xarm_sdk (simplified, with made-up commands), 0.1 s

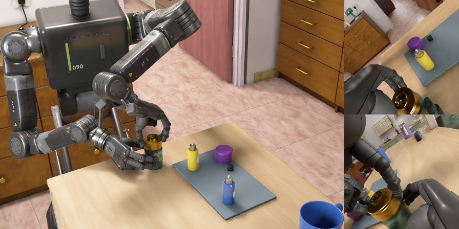R 510 93 39, 16 92 -34, 99 -17 0, 48, tips 15 12 125, 24 76 125, 6 75 125, -10 43 56, -22 42 51. L 509 101 91, -1 1 -100, 14 -99 -1, 46, tips 15 -14 124, 24 -75 125, 6 -75 125, -10 -43 56, -22 -42 51. Camera 1627 -186 841, -83 26 -50, 32 95 -4
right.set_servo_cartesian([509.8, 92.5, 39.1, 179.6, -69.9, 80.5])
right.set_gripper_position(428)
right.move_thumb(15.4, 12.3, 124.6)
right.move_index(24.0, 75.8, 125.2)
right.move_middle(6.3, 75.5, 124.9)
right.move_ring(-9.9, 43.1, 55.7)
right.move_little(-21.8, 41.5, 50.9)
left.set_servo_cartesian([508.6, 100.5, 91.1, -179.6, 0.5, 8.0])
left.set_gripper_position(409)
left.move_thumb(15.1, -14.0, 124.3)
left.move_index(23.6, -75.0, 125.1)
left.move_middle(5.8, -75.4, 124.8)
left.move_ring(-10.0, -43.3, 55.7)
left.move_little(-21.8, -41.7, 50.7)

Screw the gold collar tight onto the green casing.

right.set_servo_cartesian([509.4, 92.5, 40.0, 179.6, -69.8, 80.5])
right.set_gripper_position(298)
right.move_thumb(18.0, 25.3, 123.5)
right.move_index(23.3, 70.2, 124.4)
right.move_middle(6.3, 69.7, 123.8)
right.move_ring(-10.0, 43.3, 55.6)
right.move_little(-21.2, 41.0, 51.3)
left.set_servo_cartesian([509.6, 100.3, 88.0, -179.6, 0.5, -18.0])
left.set_gripper_position(280)
left.move_thumb(15.1, -36.0, 121.3)
left.move_index(22.5, -64.7, 123.3)
left.move_middle(5.8, -65.0, 122.1)
left.move_ring(-10.1, -43.6, 55.6)
left.move_little(-21.0, -40.8, 51.1)
